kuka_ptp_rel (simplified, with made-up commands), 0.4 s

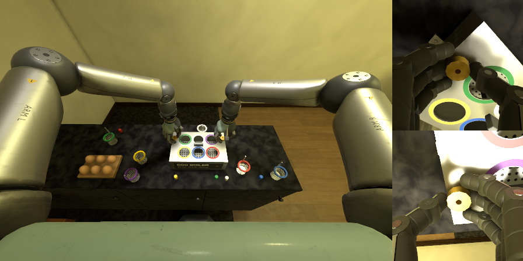R joints 94 27 -112 91 -71 2 68, 554 -151 1012, 1 -1 -100, 6 100 -1, 21, tips 0 -19 144, 23 12 145, 0 20 147, -23 12 145. L joints 103 19 -127 91 -57 12 -69, 556 121 1013, 0 0 -100, 63 -78 0, 22, tips 0 21 145, 23 -13 145, 0 -19 147, -23 -13 145. Torso joints 889. Base. Head 0 52. Camera 135 -2 1613, 62 0 -79, 0 -100 0

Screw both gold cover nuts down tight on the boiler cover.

R: PTP_REL {A1 -0.20, A2 -0.22, A3 0.03, A4 -0.30, A5 -0.17, A6 -0.02, A7 47.94}
R: GRIP(6.3)
R: SET_index({index_x 0.0, index_y -1.1, index_z 0.1})
R: SET_middle({middle_x 0.0, middle_y -1.3, middle_z -0.8})
R: SET_ring({ring_x 0.0, ring_y -1.1, ring_z 0.1})
L: PTP_REL {A1 0.11, A2 -0.38, A3 -0.57, A4 -0.42, A5 0.31, A6 0.63, A7 -47.72}
L: GRIP(6.6)
L: SET_thumb({thumb_x 0.0, thumb_y -0.3, thumb_z 0.0})
SET_torso({t1 1.0})
